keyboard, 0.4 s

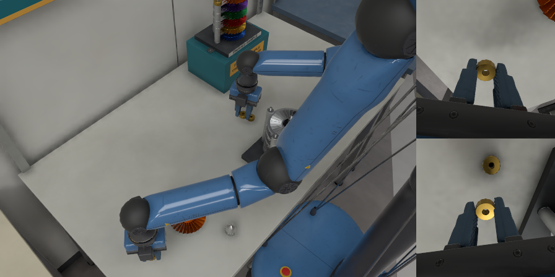R 116 934 851, 0 100 0, 92 0 -39, 27. L -156 935 354, 0 100 0, 99 0 11, 26. Base. Camera 1004, -1 78 62, 100 1 0

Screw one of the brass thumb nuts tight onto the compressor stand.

R> d4 r23 s4 i1 q9 x26 L> a1 k1 x26
